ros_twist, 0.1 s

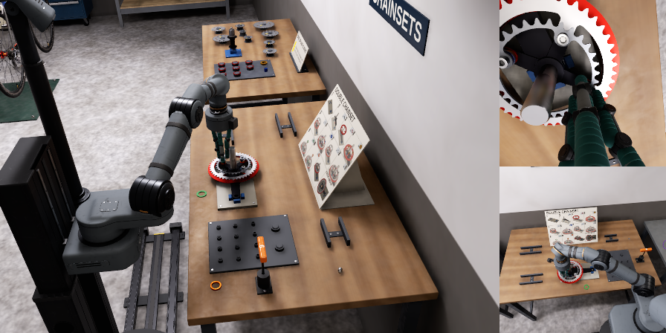R 420 449 62, 0 1 -100, -92 -40 0, 19. Base. Camera 449 -1100 1070, 4 82 -57, 100 -8 -5

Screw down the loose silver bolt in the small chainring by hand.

twist: {linear: {x: -0.010, y: -0.002, z: -0.002}, angular: {x: 0.02, y: -0.02, z: 2.10}}
gripper: {position: 0.019}
cmd_vel: {linear: {x: 0.000, y: 0.000}, angular: {z: 0.00}}
